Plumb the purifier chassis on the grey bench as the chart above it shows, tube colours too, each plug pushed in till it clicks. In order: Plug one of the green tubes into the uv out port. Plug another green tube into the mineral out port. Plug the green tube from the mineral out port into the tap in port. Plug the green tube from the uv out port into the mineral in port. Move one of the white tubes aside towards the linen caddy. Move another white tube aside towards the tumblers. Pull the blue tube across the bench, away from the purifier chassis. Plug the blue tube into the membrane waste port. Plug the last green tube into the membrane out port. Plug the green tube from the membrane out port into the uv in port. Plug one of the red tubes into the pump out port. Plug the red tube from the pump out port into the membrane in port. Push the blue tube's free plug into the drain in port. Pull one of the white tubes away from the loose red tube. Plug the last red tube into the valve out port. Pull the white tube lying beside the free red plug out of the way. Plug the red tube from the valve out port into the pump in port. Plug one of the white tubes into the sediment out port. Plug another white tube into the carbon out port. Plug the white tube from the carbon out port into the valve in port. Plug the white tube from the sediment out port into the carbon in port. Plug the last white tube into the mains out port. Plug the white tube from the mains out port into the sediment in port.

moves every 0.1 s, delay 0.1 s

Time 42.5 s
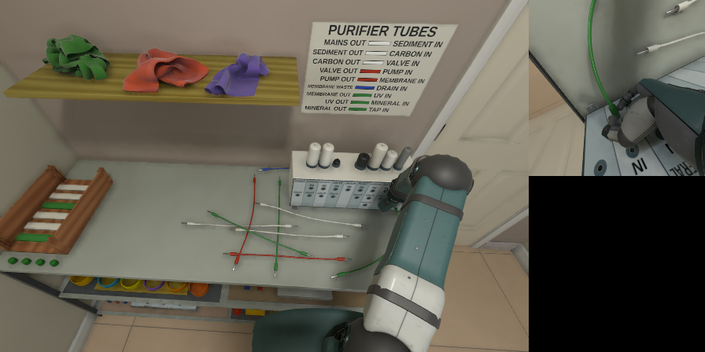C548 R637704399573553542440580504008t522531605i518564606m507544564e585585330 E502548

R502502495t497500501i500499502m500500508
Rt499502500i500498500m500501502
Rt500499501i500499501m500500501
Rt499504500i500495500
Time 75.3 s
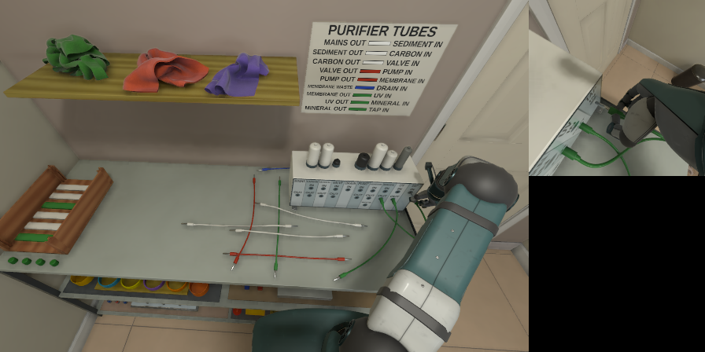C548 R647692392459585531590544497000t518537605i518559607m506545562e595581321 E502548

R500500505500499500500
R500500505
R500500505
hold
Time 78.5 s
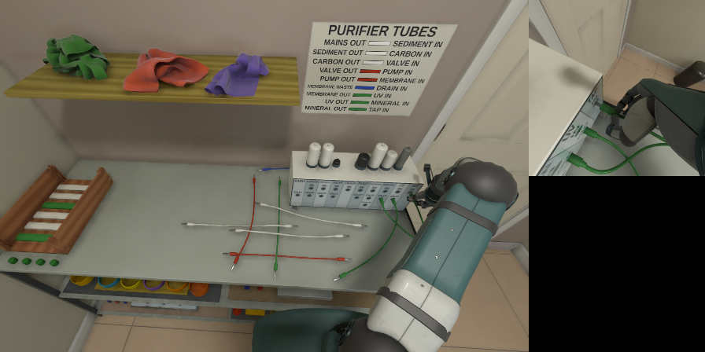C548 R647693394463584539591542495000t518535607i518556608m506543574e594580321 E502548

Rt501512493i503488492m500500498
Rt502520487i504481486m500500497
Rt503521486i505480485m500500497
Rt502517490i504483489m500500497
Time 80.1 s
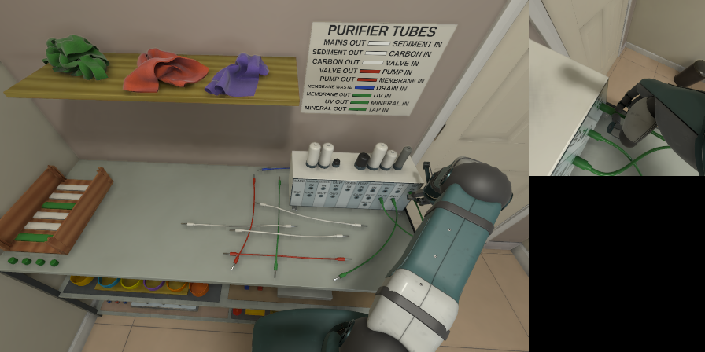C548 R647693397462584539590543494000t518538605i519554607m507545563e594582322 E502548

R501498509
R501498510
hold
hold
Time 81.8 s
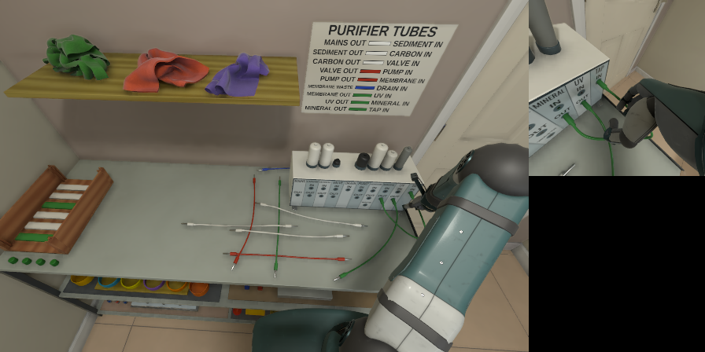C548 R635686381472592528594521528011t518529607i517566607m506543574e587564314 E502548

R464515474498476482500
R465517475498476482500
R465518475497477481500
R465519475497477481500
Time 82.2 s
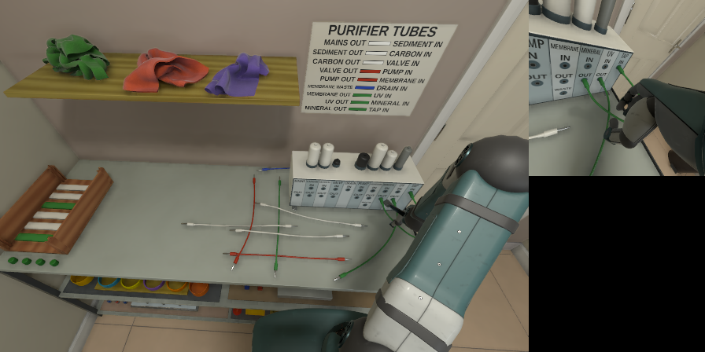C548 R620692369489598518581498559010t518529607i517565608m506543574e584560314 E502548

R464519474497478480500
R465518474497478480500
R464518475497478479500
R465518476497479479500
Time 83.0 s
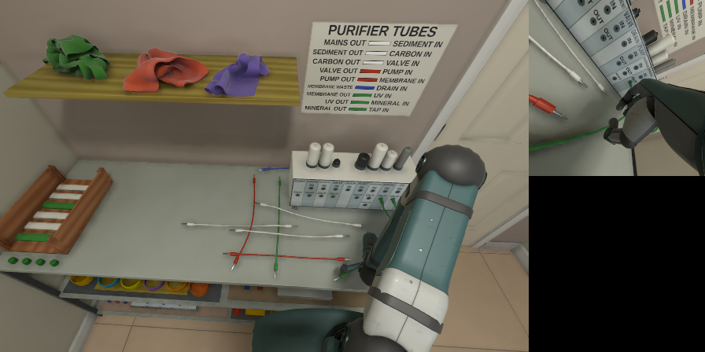C548 R594707348538591517519475595010t517529607i517565608m506543574e582579329 E502548

R469517480501481477500
R471515479502483479500
R474513478501486482500
R480510482500489487500
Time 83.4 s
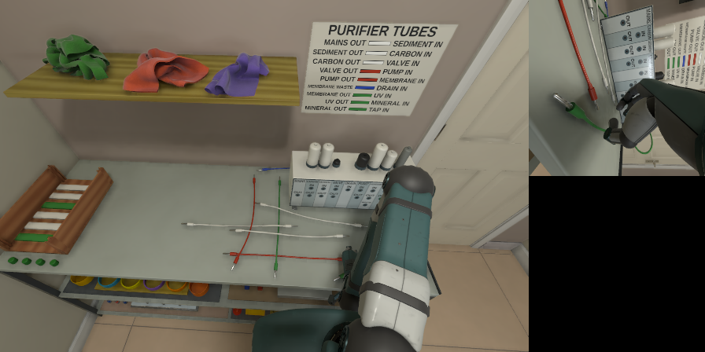C548 R581713339559575530484474595010t517529607i517565608m506543574e578604339 E502548

R486507487499493492500
R493503493499496496500
R497501497
hold
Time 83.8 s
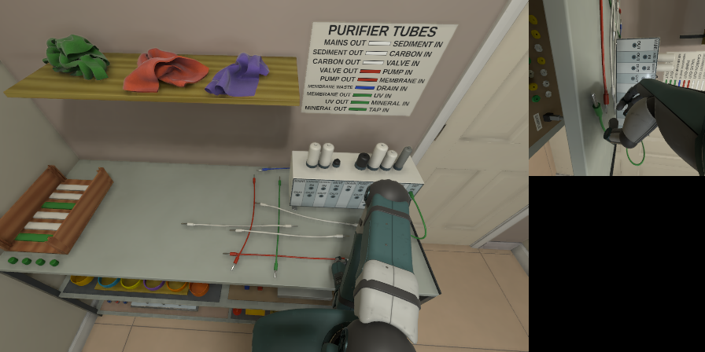C548 R575716334565566537470478593010t517529607i517565608m506543574e574617342 E502548

R500500500500500500500
hold
hold
R498506500494499501500
R497513500488497502500
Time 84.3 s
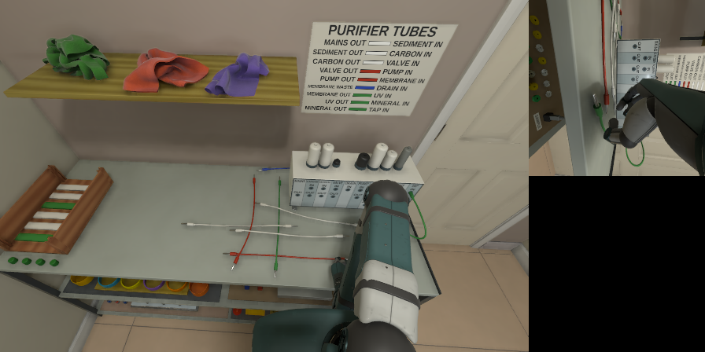C548 R575716333565566537469479593010t517529607i517565608m506543574e574617342 E502548

R497515501485497503500
R498513501486498504500
R499511500490499503500
R500509500495500502500t500504500i500495500
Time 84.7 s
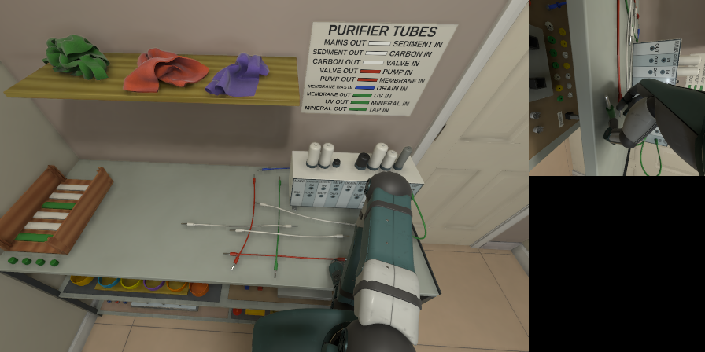C548 R574722333561575525466496594010t517529607i517565608m506543574e572610342 E502548

R500507500
R500504500499500501500t500504500i501495500
R500503500i501495500
Rt501502500
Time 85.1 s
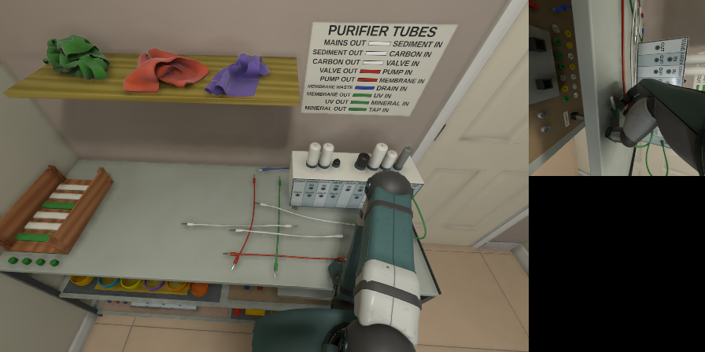C548 R574724333560577523467498594005t517533606i518562608m506543574e572609342 E502548

Rt501502500i500495500
Rt501498500i500500501
Rt502506497i502493497m500500499
R500502499t503515492i503485492m500500497
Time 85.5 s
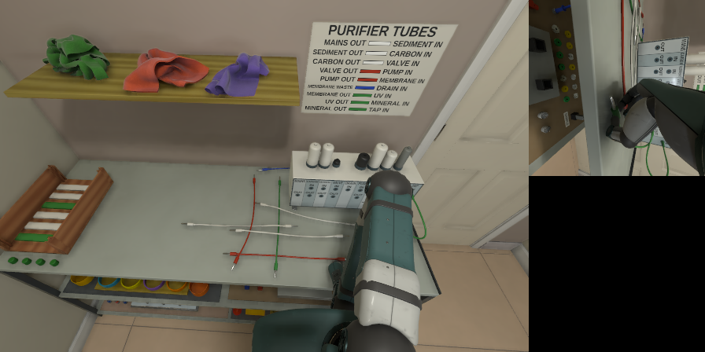C548 R574724333560577523467498594003t517533606i518560607m506543574e572609342 E502548

R500495499504500498500t503521488i504480487
R500487500508500497500m500500497
R502482508508499497500m500500497
R504483518t502516490i503484490m500500497
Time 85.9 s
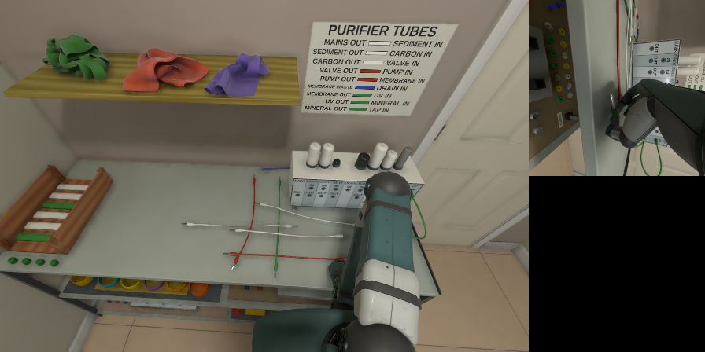C548 R574721334562574528467493594001t518535606i519559608m506544571e572610342 E502548

R506490528497499501500t501514492i502486492m500500497
R508496535491498503500t502516490i503484490m500500497
R509498542492498502500t501518489i503482488m500500497
R509499545497498501500t502520487i502480486m500500497
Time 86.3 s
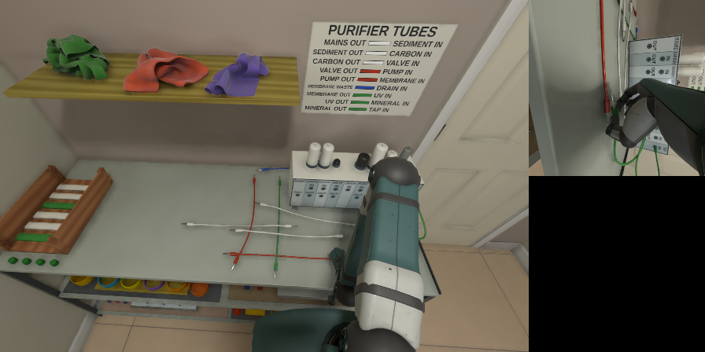C548 R577717346560576525464497593001t518535606i520559608m506544567e570597341 E502548

R507506538t502521486m500500497
R504513526i504479485m500501498
R502517513m500501498
R500516505t502516490i503483489m500501499
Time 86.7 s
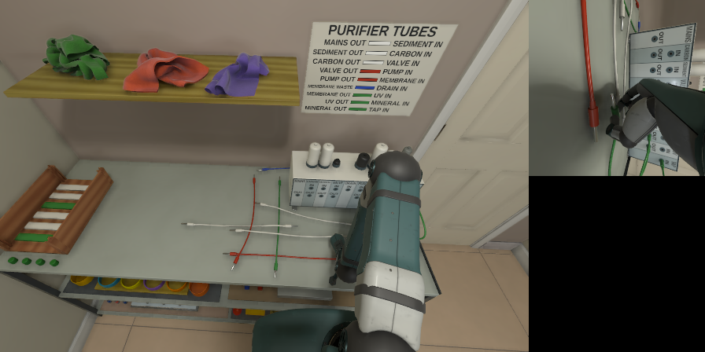C548 R579721360559577525463498593001t518535606i519559608m506544564e568592340 E502548

R499510501t500506497i501494497m500499500
Rt500499500i501501500m500499501
Rt500498500i501502500
R499501499499501502500
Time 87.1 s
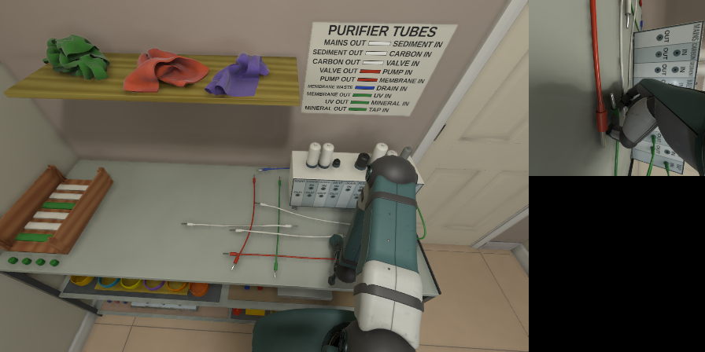C548 R579724361559577525463498593002t518534606i519559608m506544564e568596342 E502548

R500501500496507510500t500499500
R502501501494515518500
R503501501494521523500
R502501501496524524500
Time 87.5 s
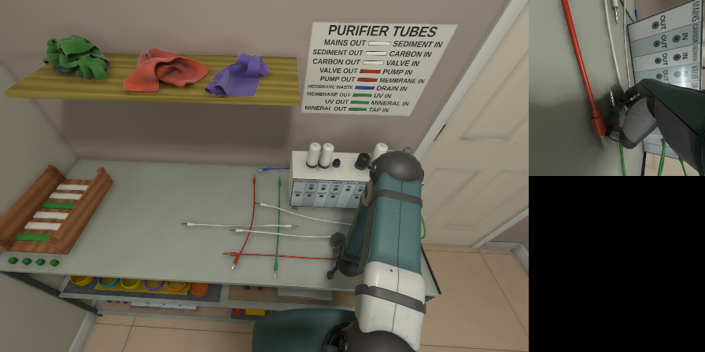C548 R579725361547587513477498597004t518533606i519560607m506544564e569591340 E502548

R502501501498527525500i499501501
R502501500501530525500i499501502
R502501500504532524500
R502501500506533524500
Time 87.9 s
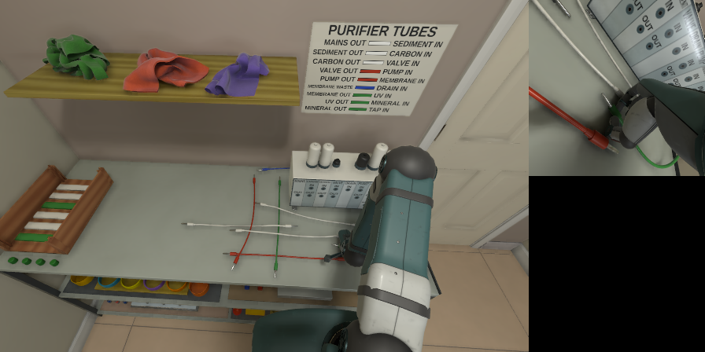C548 R579725360515599500518498598004t518533606i519560608m506544564e571586337 E502548

R502501500509533523500t501500500
R502501500512533521500t501499500i500503501
R502502499515531520500t501498500
R502502499515527518500t500499500
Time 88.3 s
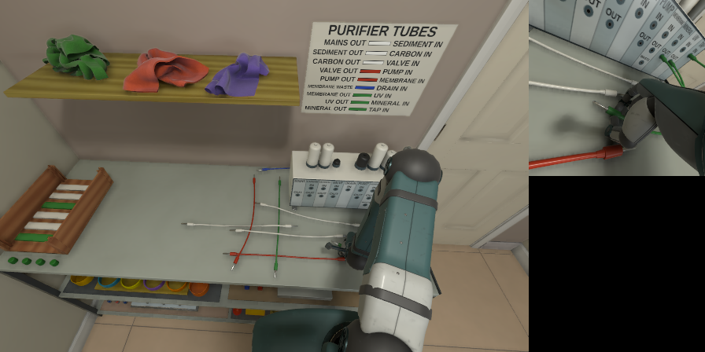C548 R578725361485598514562498579005t518532606i519561609m506544564e574587337 E502548

R501501499510517511500i500502500
Rt499505500i499495500m500500510
R500502500
R500504500
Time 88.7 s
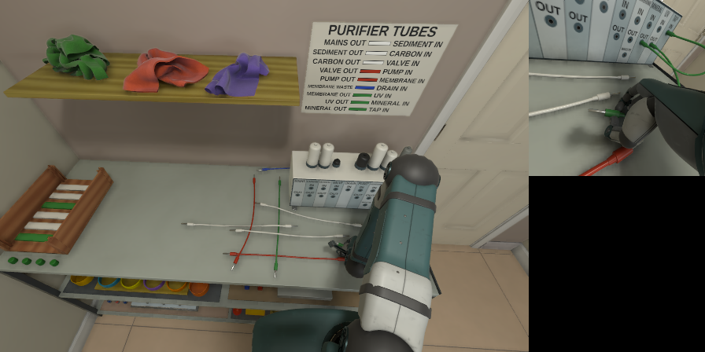C548 R578725361477593530577498564003t518533606i518560608m506543569e576591337 E502548

Rt500503498i501496497
Rt501512494i503489493m500500498
Rt502519488i504482487m500500497
Rt502520488i504481488m500500497
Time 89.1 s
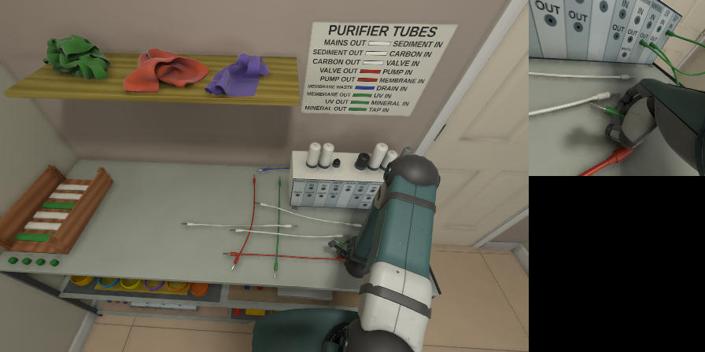C548 R578726361477593530577498564001t519535605i520558607m506543572e576592338 E502548

Rt502521488m500500497
Rm500500497
Rm500500497
R500500501t501520488m500500497
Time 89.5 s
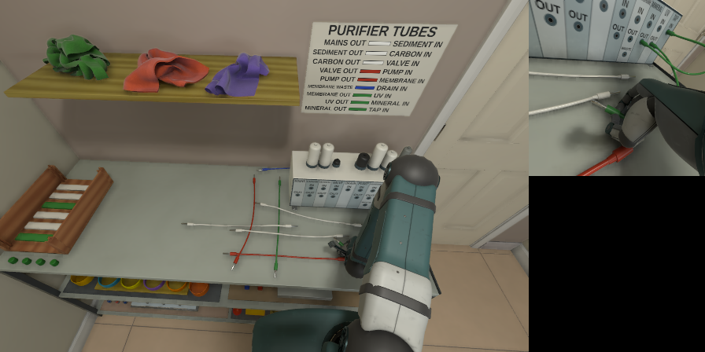C548 R578726361477593530577499564000t519536605i519558606m506544569e576592338 E502548

R501490501500500500500
R504477502499501501500m500500497
R515465507496507505500t501516490i503484491m500500497
R527459514493512510500t501513493i502488494
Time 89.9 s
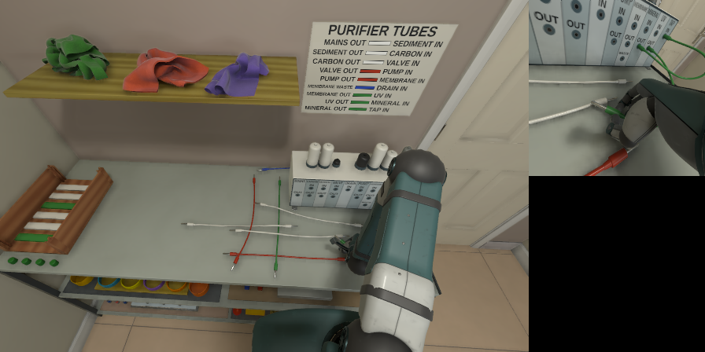C548 R579720361476593529578500563000t518536605i519558606m506544565e576587336 E502548

R537459519491516513500t501509495i502491496m500501497
R541463521490518514500m500501498
R544467521490520515500t501512493i502488493m500501499
R546470522489520515500t501514492i502486492m500501500
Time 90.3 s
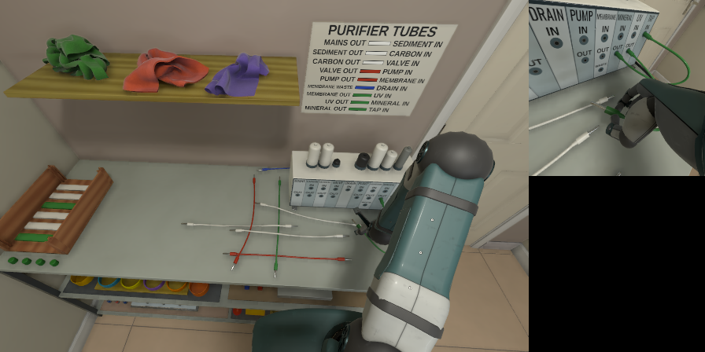C548 R594703370465590525588523541001t518536606i519558607m506544562e577567324 E502548

R547474522488520515500t501516490i503484490
R547479522488520514500t502518489i504483489
R543487521489518512500t502520487i503481487
R536494522491515510500
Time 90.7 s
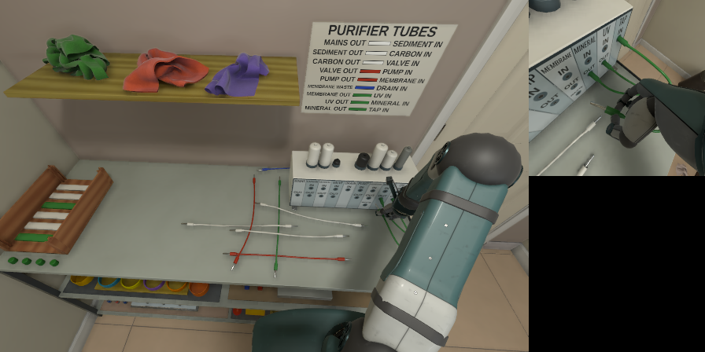C548 R612693379454586523589546509001t518536605i519558607m506545562e581563319 E502548

R522500521494508506500t503521486i504480487
R509504519
R502503512500499500500
R500502506
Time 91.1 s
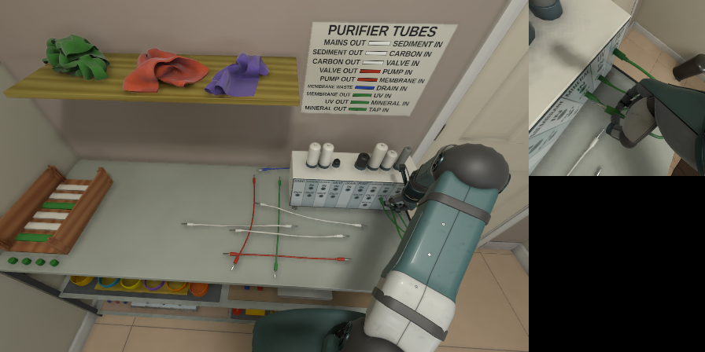C548 R620693388449583521585553497000t518536605i519558607m506545562e585572322 E502548

Rt502518489i503483490
Rt501514493i502486493m500500499
Rt501510495i502490495
Ri501490495
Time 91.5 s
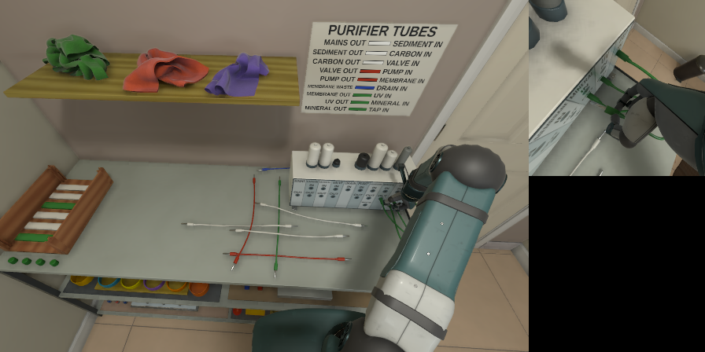C548 R620693389449584521585552497001t518536606i520558608m506545562e585573323 E502548

hold
hold
hold
R504497503
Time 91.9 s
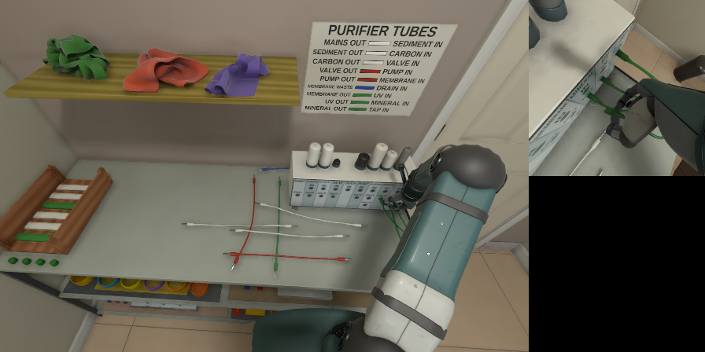C548 R620693389449584521585552497001t518536606i520558608m506545561e585573323 E502548

R508495506m500500501
R509495508
R507496507
R504497504500501500500
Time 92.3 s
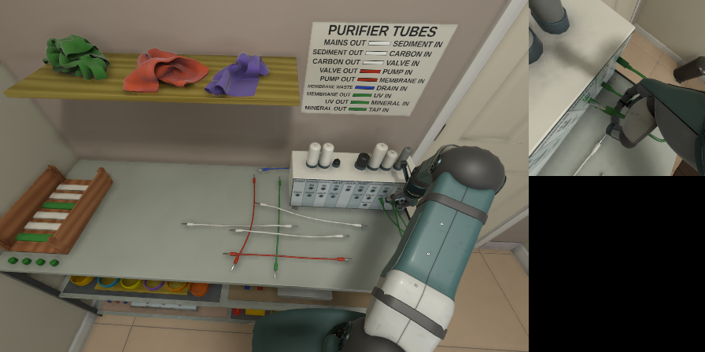C548 R623692391449584521585552497001t518536606i520558608m506545562e586574324 E502548

R502498502
R501499502500500500500
hold
R500500503
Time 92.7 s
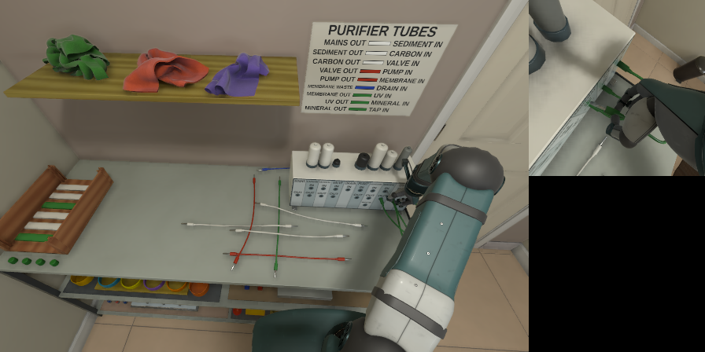C548 R624691392449584521585552497001t518536606i520558608m506545562e586575324 E502548

R500500504
R499501505500499500500
R499501506t502511494i501489494
Rt503514493i502487493
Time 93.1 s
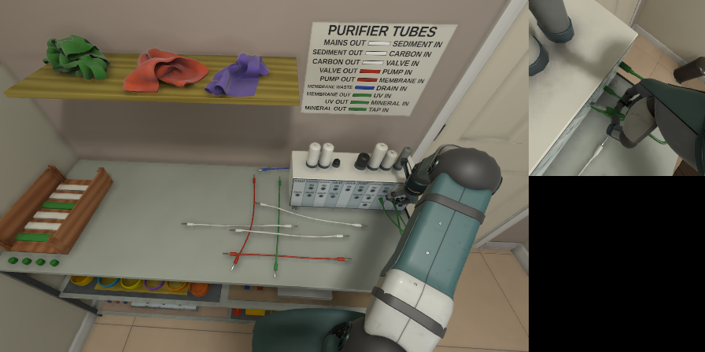C548 R623691394449583521585553497001t517536605i519558608m506545562e586576325 E502548

Rt504516491i502485491
Rt505518489i504483489
Rt505520488i504482488
Rt505522486i504480486
